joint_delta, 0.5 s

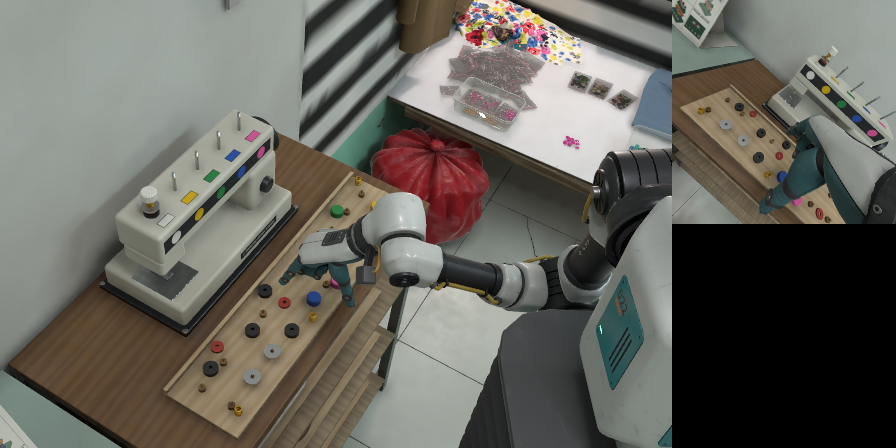R joints -7 15 126 2 -81 27, 396 -298 144, 5 5 -100, 95 -31 3, 72, tips 15 -12 123, 16 105 124, 6 44 74, -10 40 66, -21 39 60. Torso joints 390. Base. Camera 439 495 1207, -5 -66 -75, -100 0 7

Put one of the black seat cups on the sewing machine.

R522446493471472405499t500500500i500500500m500500500r500500500l499500501 B500500500
